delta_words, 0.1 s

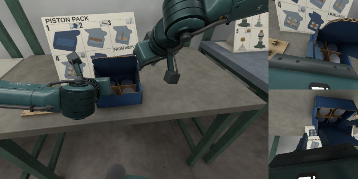R 40 199 362, -19 76 62, -90 12 -42, 39. L -137 268 362, -12 43 89, 99 -1 14, 3. Base. Head -7 40. Camera 1192, 0 65 76, 100 0 0

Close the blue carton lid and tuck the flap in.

R right 9 up 14 away 4 tipnear 3 ccw 8 tipright 4 open 2 L right 1 down 2 near 1 tipnear 1 open 2 E501500
